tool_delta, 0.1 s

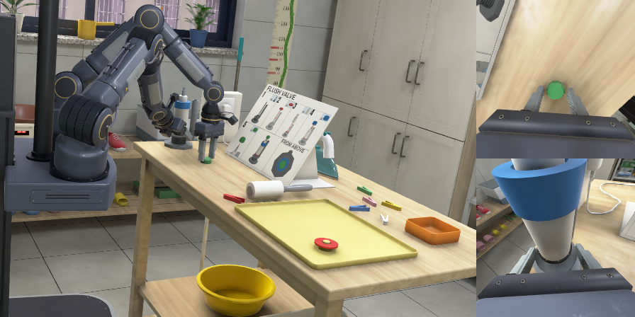R -155 523 2217, 36 55 76, 90 1 -43, 79. L -42 543 2036, 0 100 0, -56 0 -83, 48. Base. Camera 566, 3 26 97, 99 -12 0

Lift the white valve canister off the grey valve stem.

R500500500500500500489 L498499461 B500500500
